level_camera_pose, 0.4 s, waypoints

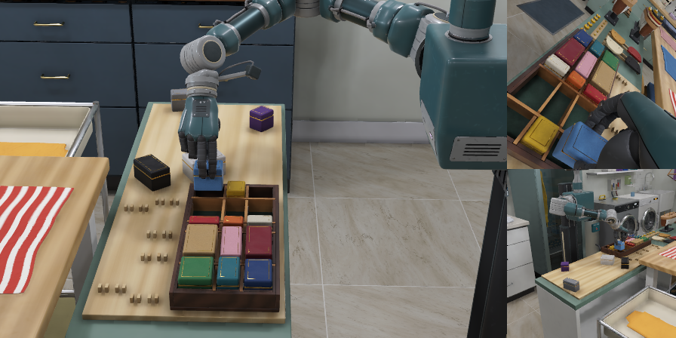R -84 738 1382, 0 100 0, -2 0 -100, 37, tips 15 19 124, 23 72 125, 6 72 125, -10 43 56, -22 42 51. Base. Camera 1647, 0 47 88, 100 -1 0
R479684596500600500498500400037t500500500i500500500m500500500r500500500l500500500 B500500500

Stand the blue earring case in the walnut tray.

R479689595500600500499500400022t501515497i499492498m500494498
